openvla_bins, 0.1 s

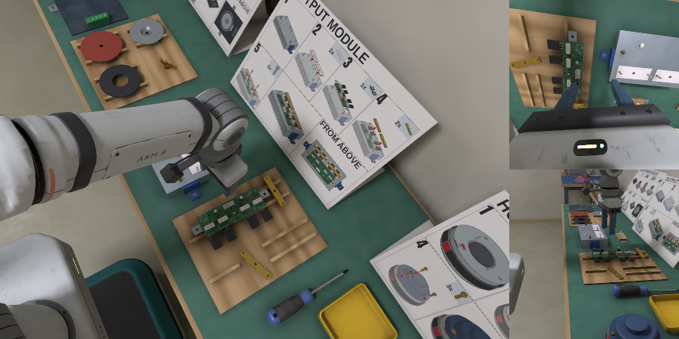R -76 17 675, -10 39 91, -67 -71 22, 64. Camera 1581, 11 -40 -91

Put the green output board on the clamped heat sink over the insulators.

134 140 133 128 132 137 149
